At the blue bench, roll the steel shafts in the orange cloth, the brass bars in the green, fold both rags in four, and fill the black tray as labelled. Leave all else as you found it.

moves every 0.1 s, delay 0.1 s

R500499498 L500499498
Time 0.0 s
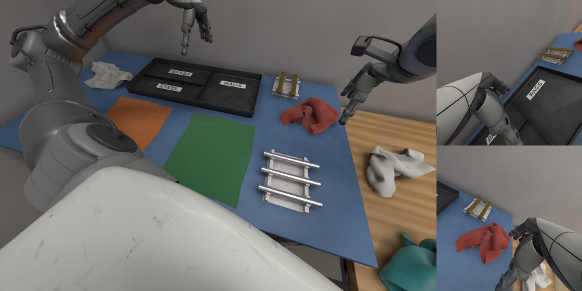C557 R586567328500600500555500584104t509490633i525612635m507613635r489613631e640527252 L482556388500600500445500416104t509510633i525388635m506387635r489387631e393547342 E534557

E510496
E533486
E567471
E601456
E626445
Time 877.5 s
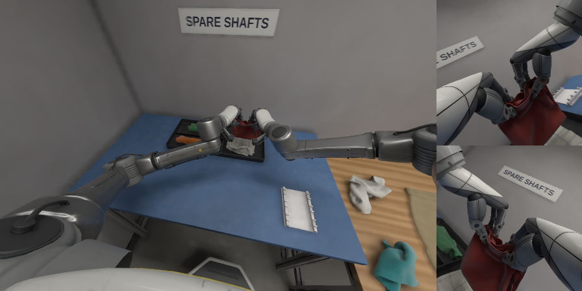C546 R541610397485577562483436575000t517539635i526554636m508555637r489551632e621556302 L526610400538577552455564438000t517459635i526446636m509445637r488449631e419608321 E512546

R507505525t506542478 L503504527t506458478e515492509
R507505526500501499500t506542478 L504505527501499500500t506458478e516494508
R507507526t506542478 L504507527t506458478e518496508
R507506526t506542478 L503507527t506458478e519496508
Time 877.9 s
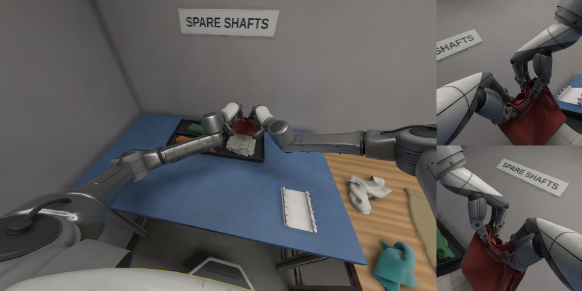C546 R543613407485577562483436575000t517539635i526554636m508555637r489551632e617559304 L528613410538577552456564437000t517459635i526446636m509445637r488449631e423607323 E512546

R507508524t506542478 L503507526t506458478e519497507
R506508522t506542478 L503507524t506458478e520497506
R506508521501500500500t506542478 L502507522t506458478e520498505
R505508518t506542478 L502508518t506458478
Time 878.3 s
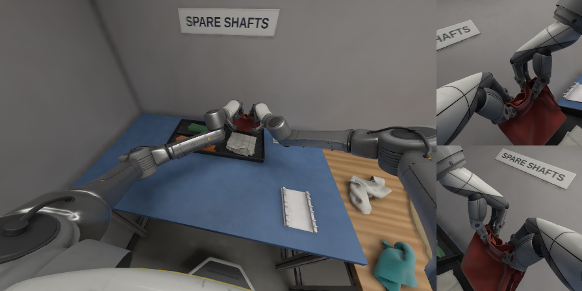C546 R545617418486577562483436575000t517539635i526554636m508555637r489551632e612564306 L530616421538577552456564437000t517459635i526445636m509445637r488449631e430605326 E512546

R505510515t506542478 L501509516t506458478
R504510511t506542478 L501510512t506458478
R503510507t506542478 L500510509t506458478
R503509504t506542478 L499510505t506458478
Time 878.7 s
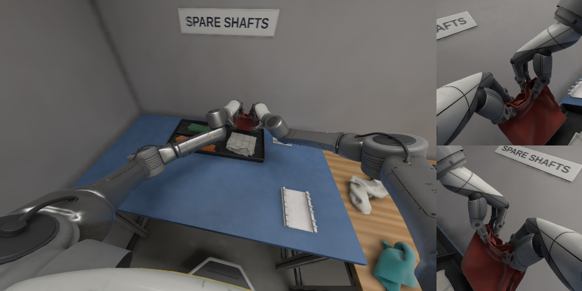C546 R546621425485577563483436575000t517539635i526554636m508555637r489551632e607571307 L531621428538576552456564438000t517459635i526446636m509445637r488449631e436605326 E512546

R502508501t506542478 L498509502t506458478
R501507499t506542478 L498508500t506458478
R501506498t506542478e494507501 L498506500t506458478
R501503499t506542478 L497504500t506458478
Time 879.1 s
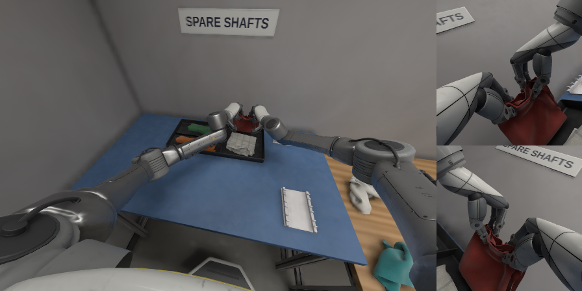C546 R547625426486577563483436575000t517539635i526554636m508555637r489551632e605576307 L532625429538576552456565438000t517459635i526445636m509445637r488449631e439608325 E512546

R501501499t506542478 L497502500t506458478
Rt506542478 Lt506458478
Rt506542478 Lt506458478
Rt506542478 Lt506458478
